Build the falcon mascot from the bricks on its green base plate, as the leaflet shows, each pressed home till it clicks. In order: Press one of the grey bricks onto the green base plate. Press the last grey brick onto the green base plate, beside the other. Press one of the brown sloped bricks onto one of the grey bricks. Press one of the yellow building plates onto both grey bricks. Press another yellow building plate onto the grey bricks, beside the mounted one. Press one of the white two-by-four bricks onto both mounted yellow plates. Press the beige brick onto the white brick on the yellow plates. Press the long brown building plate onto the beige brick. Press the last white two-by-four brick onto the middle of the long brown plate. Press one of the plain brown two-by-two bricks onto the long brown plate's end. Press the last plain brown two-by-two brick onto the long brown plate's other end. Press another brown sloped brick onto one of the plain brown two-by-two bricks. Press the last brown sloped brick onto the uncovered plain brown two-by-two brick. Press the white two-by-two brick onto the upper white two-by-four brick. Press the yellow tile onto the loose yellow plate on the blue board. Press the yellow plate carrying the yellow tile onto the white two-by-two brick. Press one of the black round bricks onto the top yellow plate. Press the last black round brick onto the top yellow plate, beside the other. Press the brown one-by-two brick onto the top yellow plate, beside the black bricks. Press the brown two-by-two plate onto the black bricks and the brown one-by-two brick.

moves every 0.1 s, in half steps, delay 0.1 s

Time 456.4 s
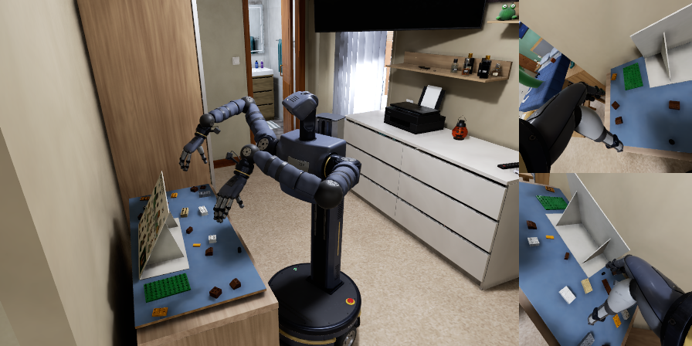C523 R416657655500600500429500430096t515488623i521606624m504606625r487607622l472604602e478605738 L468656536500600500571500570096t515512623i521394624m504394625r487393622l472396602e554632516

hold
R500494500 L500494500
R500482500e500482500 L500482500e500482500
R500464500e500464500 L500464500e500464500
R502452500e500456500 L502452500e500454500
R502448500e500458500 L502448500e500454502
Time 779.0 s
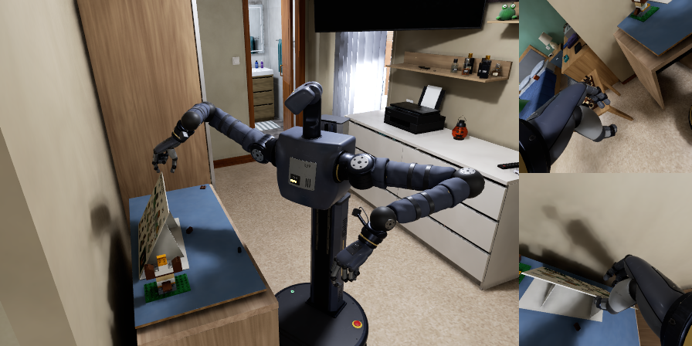C523 R404627577489599502401489489024t515520625i515573626m506543574r490541566l478539559e436595658 L561682471500600500593500537042t515482625i524425625m506424625r490460566l478461560e658621505

R494458627502512508500
R495476590501510506500
R499490546e500536508
R501494522502504501500e506506509
R500494518e509500512
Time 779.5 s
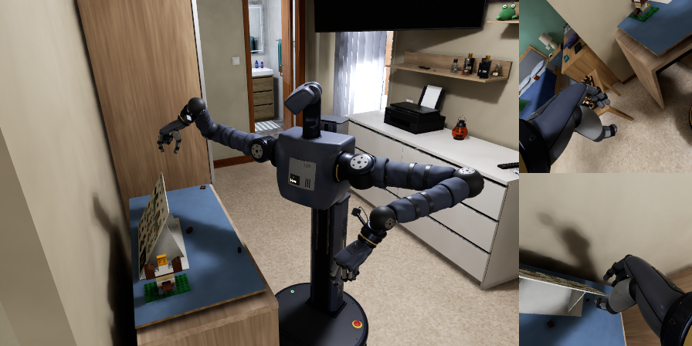C523 R402618603483599503401483497024t515520625i515573626m506543574r490541566l478539559e436619670 L561682471500600500593500537042t515482625i524425625m506424625r490460566l478461560e658621505

R499496523e512500514
R498494525500502500500e512500516
R499496523e512500516
R499496521500502502500e517494520
R501496520500502502500e527482526
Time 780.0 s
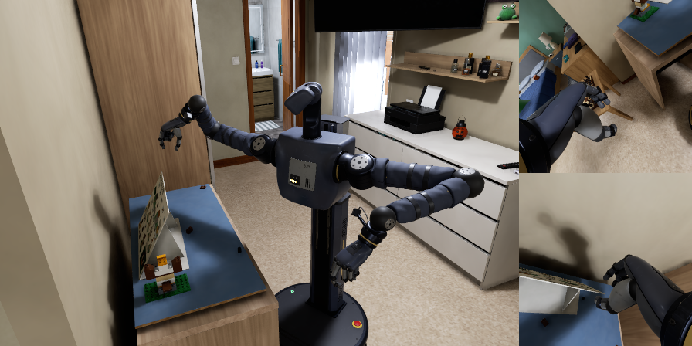C523 R402617609483598503402483499024t515520625i515573626m506543574r490541566l478539559e439619673 L561682471500600500593500537042t515482625i524425625m506424625r490460566l478461560e658621505

R501496522500502500500
R500496525500502500500
R499496523500502500500
R498496544500504502500
R499494587499508502500e599474570
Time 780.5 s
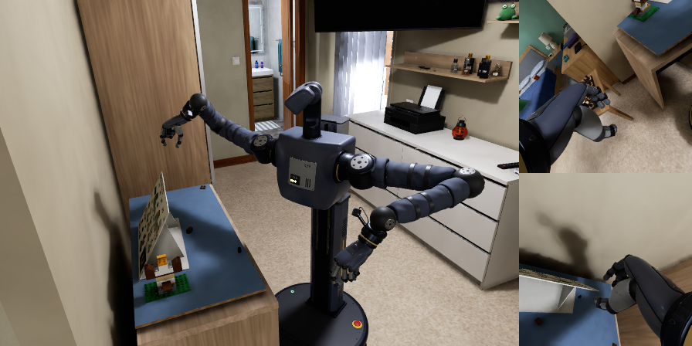C523 R402616615482598504402482501024t515520625i515573626m506543574r490541566l478539559e446615680 L561682471500600500593500537042t515482625i524425625m506424625r490460566l478461560e658621505

R502496625494510501500e631488583
R503506641494510499500e629514572
R502520642494510499500e614534553
R496536635493510498500e596556540
R494554627491508496500e581566528
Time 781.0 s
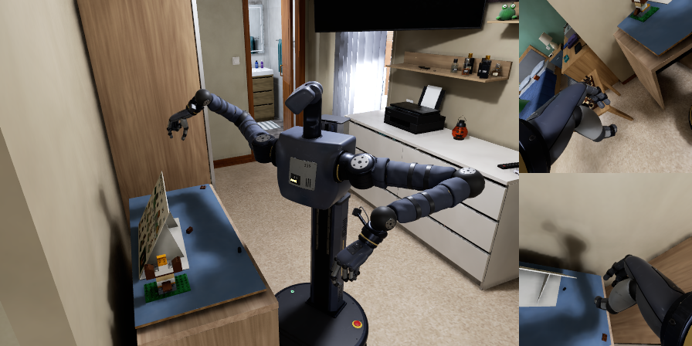C523 R402617646482598501402482510024t515520625i515573626m506543574r490541566l478539559e476616698 L561682471500600500593500537042t515482625i524425625m506424625r490460566l478461560e658621505

R492572619490504492500
R489590606490502492500
R483606584490500492500
R475620558489496490500
R468628528489492490500e503554495
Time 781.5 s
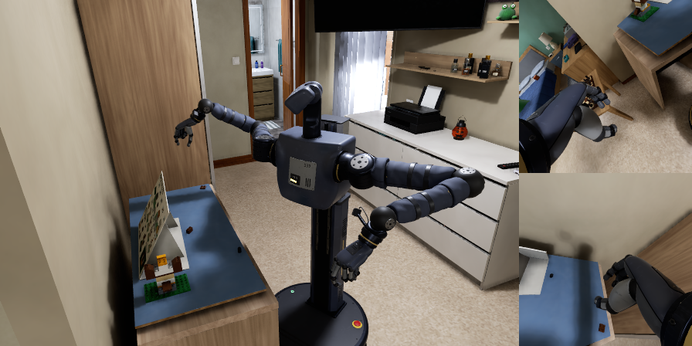C523 R399638675488599492402489515024t515520625i515573626m506543574r490541566l478539559e494632703 L561682471500600500593500537042t515482625i524425625m506424625r490460566l478461560e658621505

R459630502489490490500
R453628476490486492500
R450622457490484494500e465522492
R448612439493484496500
R443602427493482496500
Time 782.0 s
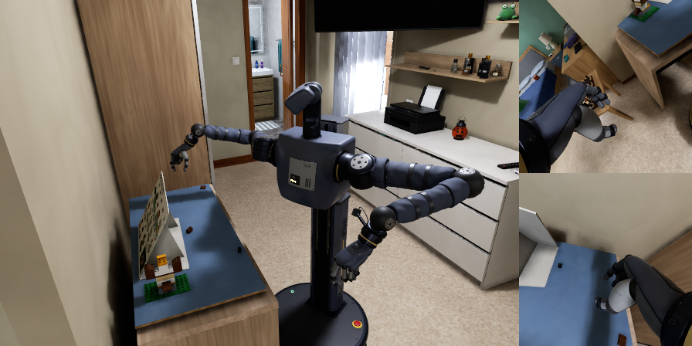C523 R388673674498598481400499504024t515520625i515573626m506543574r490541566l478539560e490643701 L561682471500600500593500537042t515482625i524425625m506424625r490460566l478461560e658621505

R440594416493480498500
R440586407494480499500e421518472
R442574405496480501500e418514467
R445560410497482503500e422502466
R454548421497484503500e430498466
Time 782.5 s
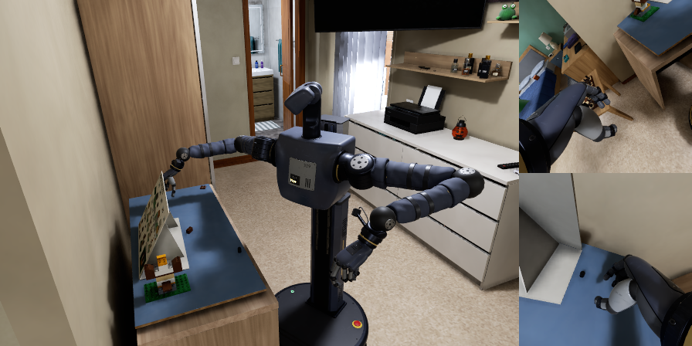C523 R373699652505597476401502486024t515520625i515573626m506543574r490541566l478539560e470647694 L561682471500600500593500537042t515482625i524425625m506424625r490460566l478461560e658621505

R464540439499488502500e445498470
R479536464499492502500
R492530483
R497514495
hold
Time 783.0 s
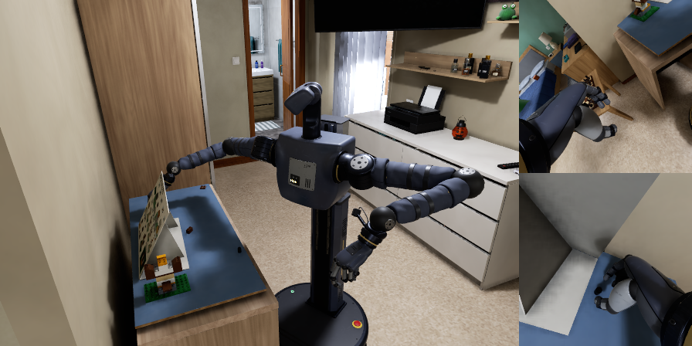C523 R366710638507597475403500476024t515520625i515573626m506543574r490541566l478539560e458647688 L561682471500600500593500537042t515482625i524425625m506424625r490460566l478461560e658621505

hold
hold
R500514500
R500526502
R500526502
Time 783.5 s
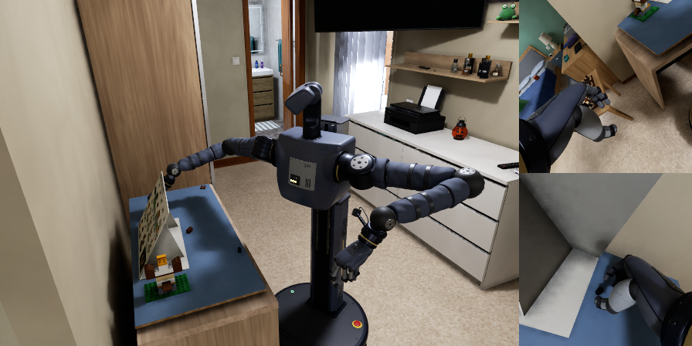C523 R365712638506597475403500476024t515520625i515573626m506543574r490541566l478539560e457647687 L561682471500600500593500537042t515482625i524425625m506424625r490460566l478461560e658621505

R500522500
R500516498
R500508500
R500504500
hold
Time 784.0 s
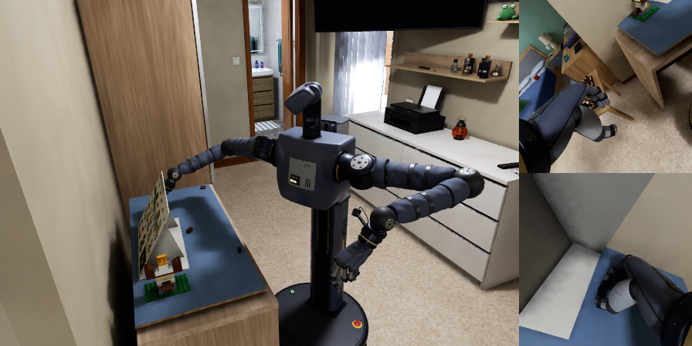C523 R365717638506597475403500476024t515520625i515573626m506543574r490541566l478539560e456647687 L561682471500600500593500537042t515482625i524425625m506424625r490460566l478461560e658621505

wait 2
Rt500505500i500493500
hold
Rt500505500i500492500
Rt500505500i500492500
Rt500505500i501492500
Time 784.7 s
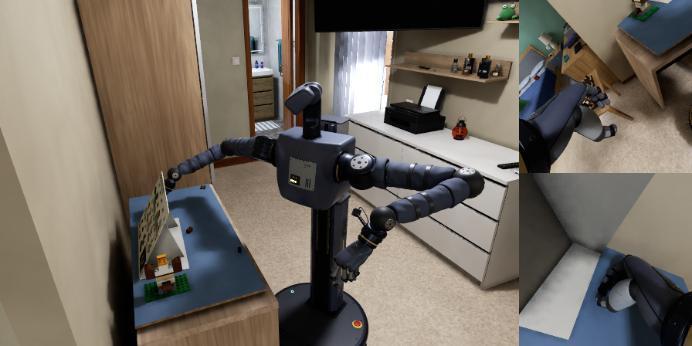C523 R365717638506597475403500476016t515525625i515567626m506543574r490541566l478539559e456647687 L561682471500600500593500537042t515482625i524425625m506424625r490460566l478461560e658621505

Rt500505500i501492500
Rt500505500i501492500
Rt500505500i501492500
Rt500504499i501494498
Rt501511497i502488495m500500498r500500498l501500498
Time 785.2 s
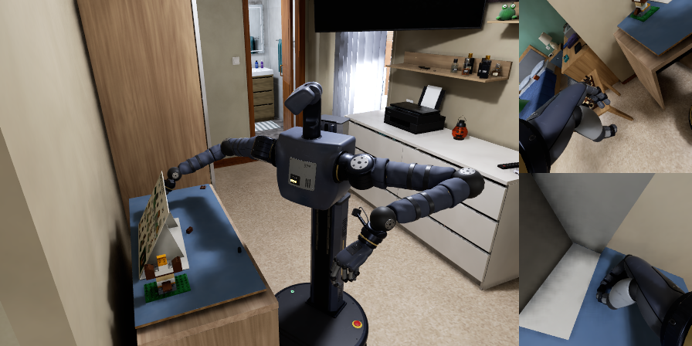C523 R365717638506597475403500476006t515530625i516557627m506543574r490541566l478539560e456647687 L561682471500600500593500537042t515482625i524425625m506424625r490460566l478461560e658621505

Rt502518494i503484493m500500497r500500497
Rt502520493i503484492m500500497l501500497
R505490505t502521493i503481492m500500497r500500497
R511470512500502500500m500500497r500500497l501500498
R518464539500506500500i501479492m500500497l500500498
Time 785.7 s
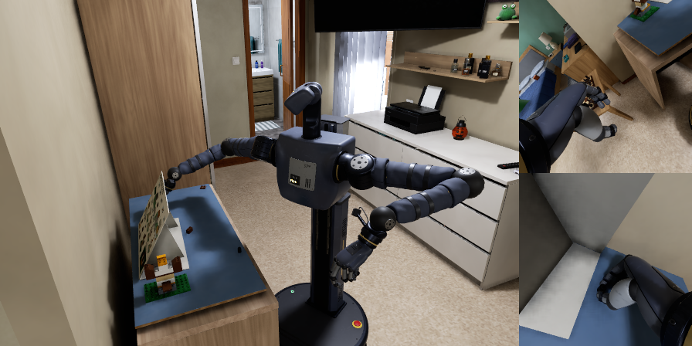C523 R366716638506597475403500476003t515532624i518556626m506544570r490541562l479539556e457647687 L561682471500600500593500537042t515482625i524425625m506424625r490460566l478461560e658621505

R521472579500512500500t504518494m500500497r500500497l500500498e552512527
R505482604500516500500e542516519
R471490602500518500500t508518495i497480491m500500497r500501497l500501498e506510501
R443498578500516500500
R431506548500512500500t510518495m500500497l500501498
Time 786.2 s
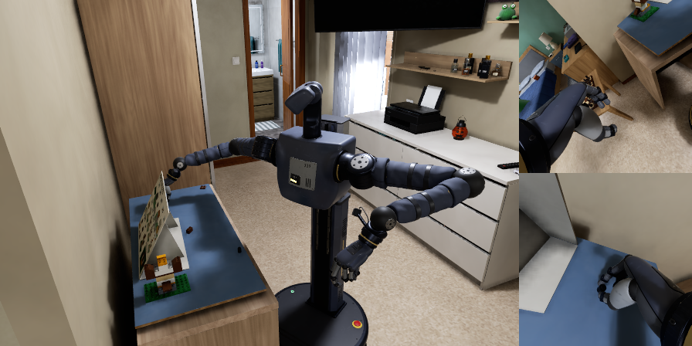C523 R366710659503597474401500487002t512533624i522555627m506544566r490541559l479540554e465649691 L561682471500600500593500537042t515482625i524425625m506424625r490460566l478461560e658621505

R444514524t510519494m500501498r499501498
R469522510502504500500
R488522503m500501499r500501499l500501499
R496512499
hold
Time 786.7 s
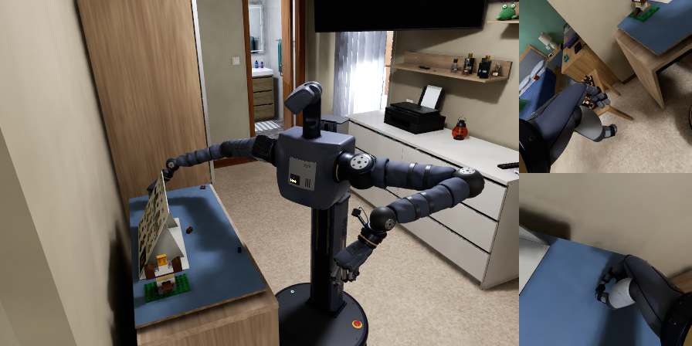C523 R355714666502597474400500494005t518531625i520555627m506545563r490542556l478541551e455649685 L561682471500600500593500537042t515482625i524425625m506424625r490460566l478461560e658621505

hold
hold
R500506500
R500514500
R500514500
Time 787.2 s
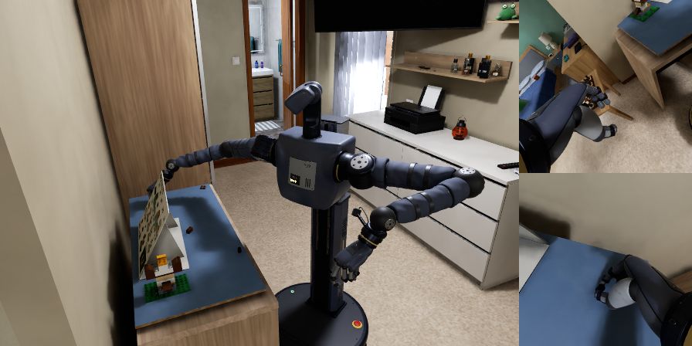C523 R355715665502597474400500494005t520530625i520555627m506545562r490542556l478542551e455650685 L561682471500600500593500537042t515482625i524425625m506424625r490460566l478461560e658621505

R500510500
hold
hold
hold
Rt501510497i499489496
Rt499500500i500499500
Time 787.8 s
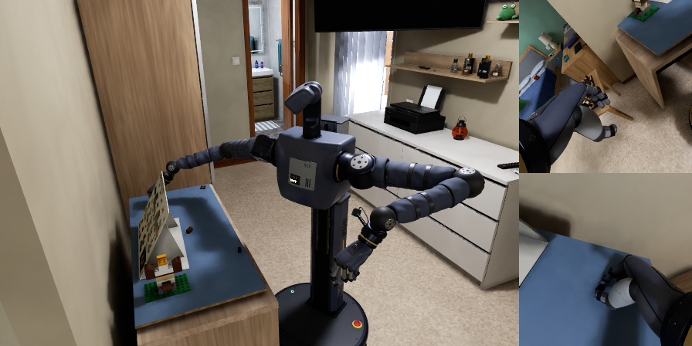C523 R354717665502597474400500494005t520530625i520555627m506545562r490542556l478542551e454650684 L561682471500600500593500537042t515482625i524425625m506424625r490460566l478461560e658621505

Rt500498500i500501500
Rt500498500i501502500
Rt501497500i501503500
Rt499494499i499511499m500499503r500499502l500499501
Rt497488500i497517499m500499507r500497503l501497503
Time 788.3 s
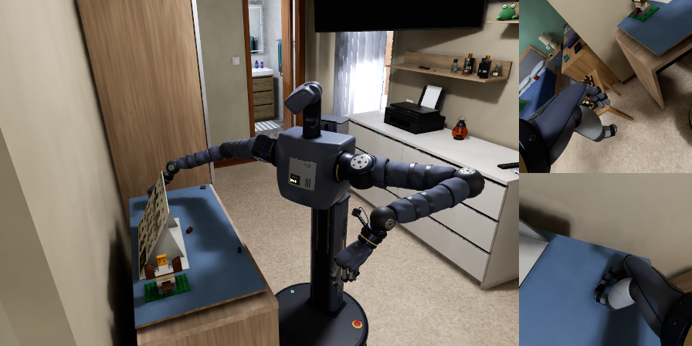C523 R354717665502597474400500494010t520527625i520558627m506545562r490542556l478542551e454650684 L561682471500600500593500537042t515482625i524425625m506424625r490460566l478461560e658621505

Rt497493500i497513499m500498507r500499506l501498505
Rt497498500i497507500m500500506r500499504
Ri498501500m500500505r500500503l500500502
Rr500500502l500500503
Rr500500502
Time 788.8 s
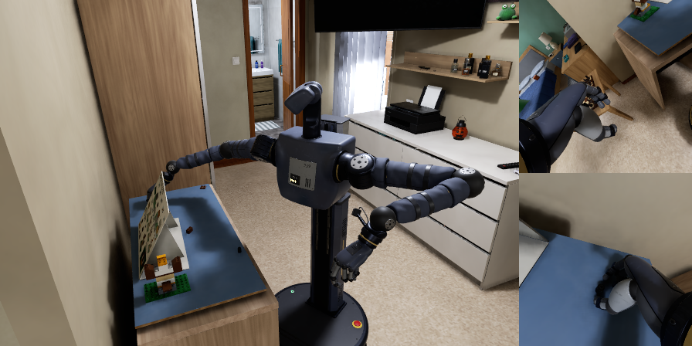C523 R354717665502597474400500494025t516519625i516574626m506543572r490540562l479539556e454650684 L561682471500600500593500537042t515482625i524425625m506424625r490460566l478461560e658621505

R500498500i499500500m500500501r500500502l500500503
R500494500r500500502
R502478500502498501500r500500502
R501454498507494502500
R503446495519486504500
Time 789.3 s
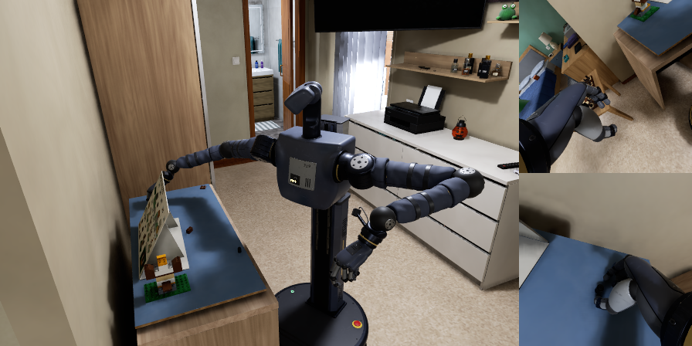C523 R354715665501597475400500493024t516520625i515574626m506543574r490540565l478539559e455649685 L561682471500600500593500537042t515482625i524425625m506424625r490460566l478461560e658621505

R505452488534478506500
R505478486536476506500
R502512491523484503500
R501526498510492500500
hold
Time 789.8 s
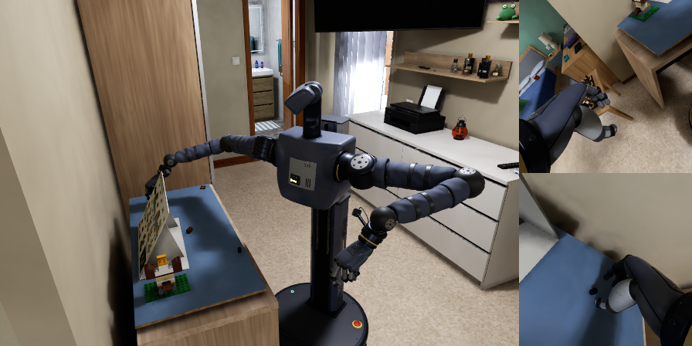C523 R355707664500600499403499477024t516520625i515574626m506543574r490540566l478539559e455642687 L561682471500600500593500537042t515482625i524425625m506424625r490460566l478461560e658621505

R500502500
hold
hold
R498486499e504506501
R498476499
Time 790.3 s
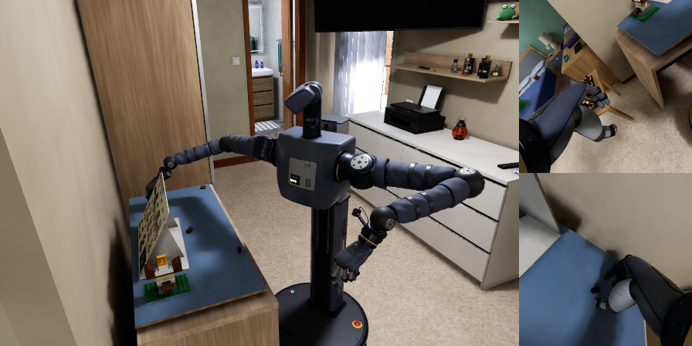C523 R356709664500600500403500476024t516520625i515574626m506543574r490540566l478539559e454642687 L561682471500600500593500537042t515482625i524425625m506424625r490460566l478461560e658621505

R500494498
R502518500
R500518500
hold
R500502500
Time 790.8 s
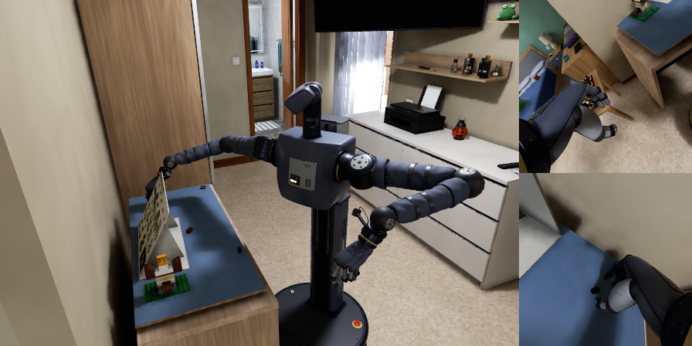C523 R355709664500600500403500476024t516520625i515574626m506543574r490540566l478539560e454643686 L561682471500600500593500537042t515482625i524425625m506424625r490460566l478461560e658621505

hold
hold
R500512500
R500524500
R500526500
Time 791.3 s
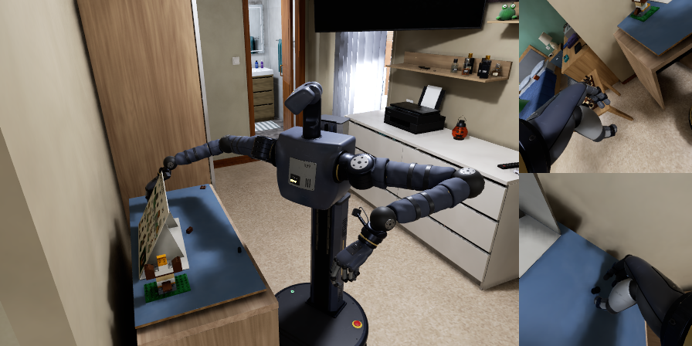C523 R355710664500600500403500476024t516520625i515574626m506543574r490540566l478539560e454643686 L561682471500600500593500537042t515482625i524425625m506424625r490460566l478461560e658621505

R500524500
R502516501
R502508501
R500504500
hold
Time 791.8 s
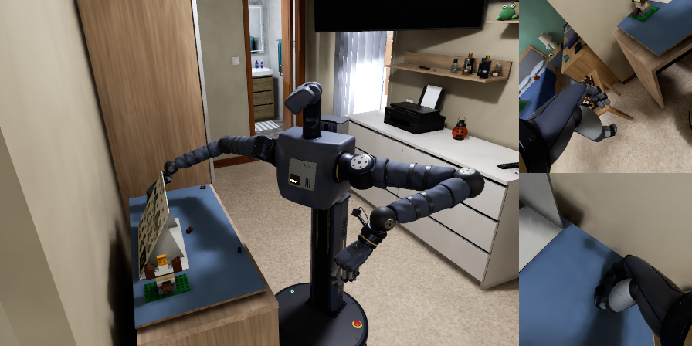C523 R356716664500600500403500476024t516520625i515574626m506543574r490540566l478539560e453644685 L561682471500600500593500537042t515482625i524425625m506424625r490460566l478461560e658621505

hold
hold
Rt499506500i500493500
hold
Rt500506499i500492499
Rt500505500i500492500
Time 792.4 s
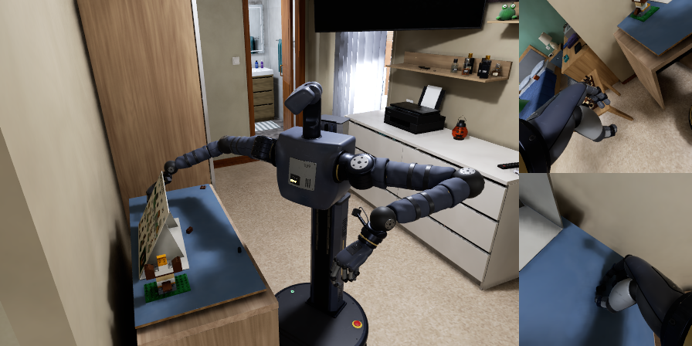C523 R355716664500600500403500476017t515524625i515569626m506543574r490540566l478539560e453644685 L561682471500600500593500537042t515482625i524425625m506424625r490460566l478461560e658621505

Rt500504500i500493500
Rt500504500i501494500
Rt500505500i501493500
Rt500505500i501493500
Rt500501500i500497499
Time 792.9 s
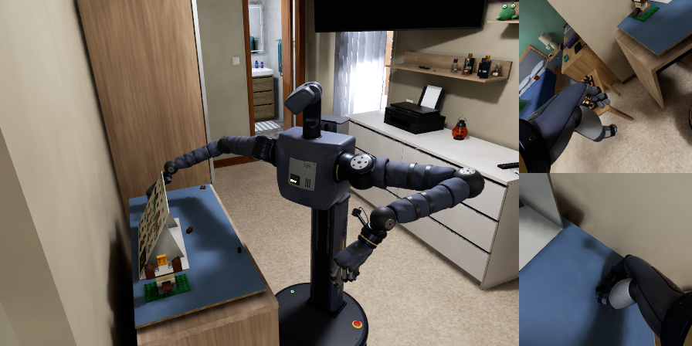C523 R355716664500600500403500476006t515530625i516559626m506543574r490540566l478539560e453644685 L561682471500600500593500537042t515482625i524425625m506424625r490460566l478461560e658621505

Rt500507498i501492497m500500499r500500499l501500499
Rt501514495i502486494m500500497r500500497l501500497
Rt502519494i503483493
R500482500t502517494m500500497r500500497l501500497
R500450500t502518494i503482493m500500497r500500497l501500497
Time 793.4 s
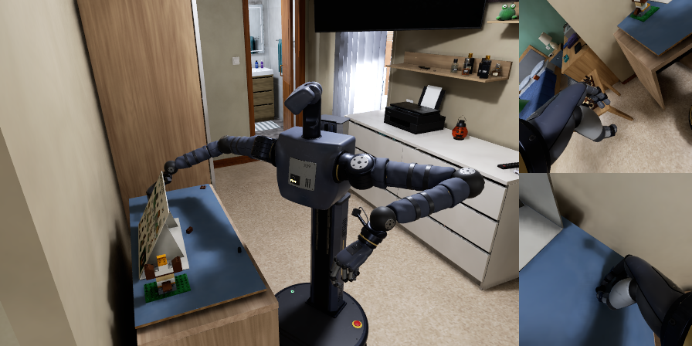C523 R355716664500600500403500476004t515531624i516556626m506543572r491540563l479539557e453644685 L561682471500600500593500537042t515482625i524425625m506424625r490460566l478461560e658621505

R501412498m500500497
R502382493m500500497r500500497l500500498e518490514
R505366486e511488510
R506358482m500500497r499501497l500501498e503488503
R508356473e491486496
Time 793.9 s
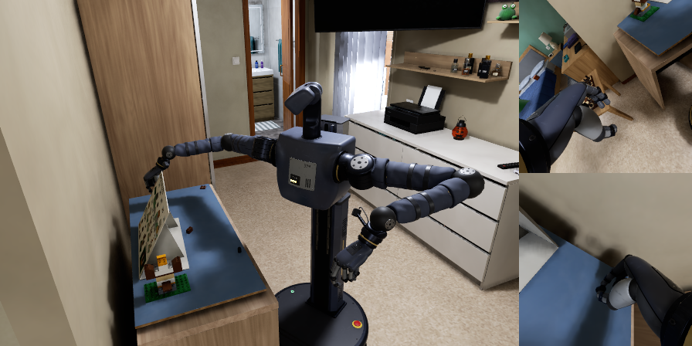C523 R356692663500600500403500476004t515532624i516556626m506544567r491540559l479539554e457641688 L561682471500600500593500537042t515482625i524425625m506424625r490460566l478461560e658621505

R513358462m500500497
R518364446r500501499l500501499
R523370433
R528380419m500501498r500501499l500501499
R533392406
